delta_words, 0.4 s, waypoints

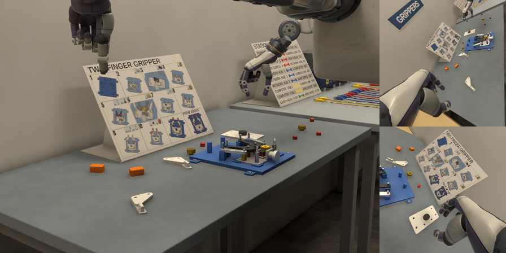R 215 283 1622, 1 100 -1, -100 1 10, 42, tips 15 18 124, 24 75 126, 6 75 125, -10 41 66, -21 39 59. L -158 104 909, 0 100 1, 16 0 -99, 17, tips 15 -25 124, 15 -70 126, 7 -44 74, -10 -40 66, -22 -39 59. Base. Camera 1233, 0 24 97, 100 2 0

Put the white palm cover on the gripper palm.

R left 46 down 62 away 2 cw 3 open 1t500500500i500499500m500501500r500500500l500500499 L left 17 down 1 near 21 ccw 2 open 1t500500500i500500500m500500500r500500500l501500499 B500500500
